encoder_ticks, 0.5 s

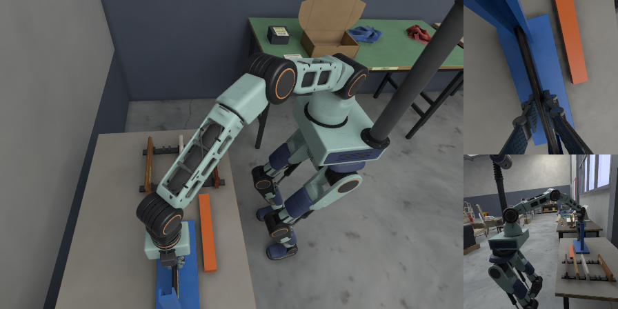R joints -27 66 14 57 -15 58 -48, 576 360 98, -1 0 -100, -100 4 1, 13. Torso joints 366. Base. Camera 519 610 838, -17 -63 -76, -98 18 7
1742,2802,2205,2699,1881,2711,1507,13,366,0,0,2048

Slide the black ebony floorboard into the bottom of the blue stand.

1738,2845,2199,2687,1875,2676,1510,0,366,0,0,2048
